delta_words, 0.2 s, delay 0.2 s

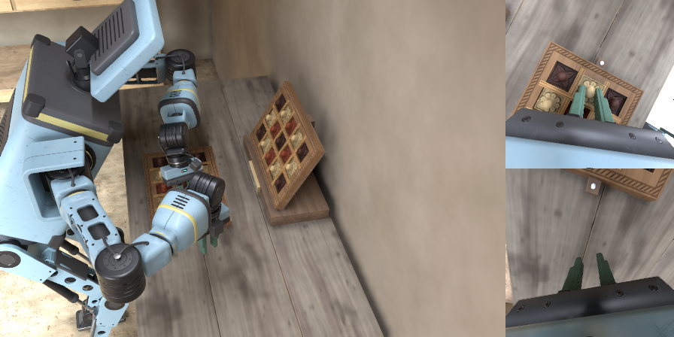R -85 1156 1009, 0 100 -1, 74 1 67, 26. L -154 1171 1186, 18 92 -35, -89 0 -46, 17. Base. Camera 1238, 2 66 75, 100 -3 0

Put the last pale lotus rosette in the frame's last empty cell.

R right 0 L down 2 close 17 B500500500
